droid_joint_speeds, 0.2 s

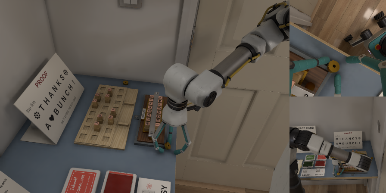R joints 29 67 -79 133 41 -74 -42, 306 -260 13, 0 0 -100, -39 92 0, 40, tips 0 -26 199, 23 13 199, -23 13 200. Torso joints 489. Base. Camera 138 265 691, 36 -68 -64, -86 -50 5

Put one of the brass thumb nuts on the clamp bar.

[-0.02, -0.05, -0.02, 0.03, -0.06, -0.05, 0.07, 0.77, 0.000, 0.000, 0.000, 0.000, 0.000, 0.000, 0.000, 0.000, 0.000, 0.000, 0.000, 0.000, 0.00]
